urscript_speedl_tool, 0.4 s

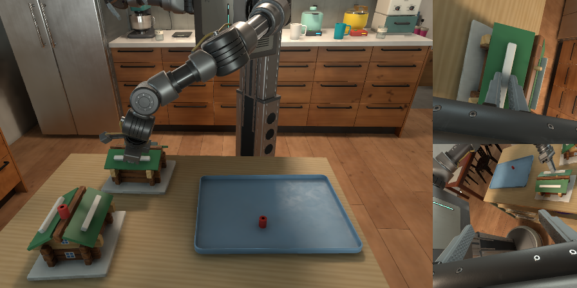R -327 118 1239, 58 59 -55, -81 38 -45, 110. L -284 517 805, -34 80 49, 6 -50 86, 13. Base. Camera 639, -1 51 86, 100 2 0

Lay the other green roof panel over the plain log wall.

speedl(in_tool([0.000, 0.000, 0.000, 0.00, 0.00, 0.00]), a=5) # right
rq_move(0) # right
speedl(in_tool([0.002, 0.001, -0.003, 0.00, -0.01, 0.02]), a=5) # left
rq_move(183) # left
set_base([0.000, 0.000, 0.000])
